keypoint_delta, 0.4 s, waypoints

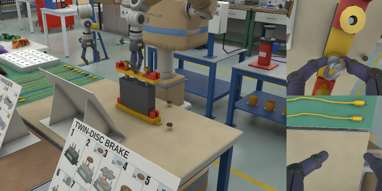R -330 564 1788, 0 100 0, 71 0 70, 64, tips 0 -19 146, 0 62 147. L -35 468 1370, 0 100 0, 42 0 91, 18, tips 0 18 144, 0 -17 145. Base. Camera 1510, 0 40 91, 100 1 0

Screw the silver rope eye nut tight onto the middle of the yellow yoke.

R500500500500500500500500500t500500499i500500500 L500498501502500503499500494t500502500i500498500 B500500500
